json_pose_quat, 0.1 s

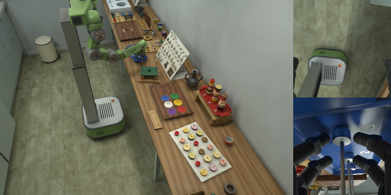R 464 48 885, -1 57 -82, -100 0 1, 31, tips 19 -23 146, 18 23 147, -18 23 146, -18 -23 146. L 95 750 1008, 0 0 -100, 100 10 0, 126, tips 18 74 147, 18 -74 147, -18 -74 147, -18 74 147. Base. Camera 4 -1731 2141, 20 67 -71, 96 -29 0
{"right": {"position": [0.464, 0.048, 0.885], "rotation": [0.206, -0.674, 0.676, 0.215], "gripper": 0.031, "thumb": [0.019, -0.023, 0.146], "index": [0.018, 0.023, 0.147], "middle": [-0.018, 0.023, 0.146], "ring": [-0.018, -0.023, 0.146]}, "left": {"position": [0.095, 0.750, 1.008], "rotation": [0.000, 0.672, 0.740, 0.001], "gripper": 0.126, "thumb": [0.018, 0.074, 0.147], "index": [0.018, -0.074, 0.147], "middle": [-0.018, -0.074, 0.147], "ring": [-0.018, 0.074, 0.147]}, "base": [0.000, 0.000, 0.000]}

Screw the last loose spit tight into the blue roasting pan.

{"right": {"position": [0.460, 0.047, 0.886], "rotation": [0.159, -0.789, 0.536, 0.254]}}
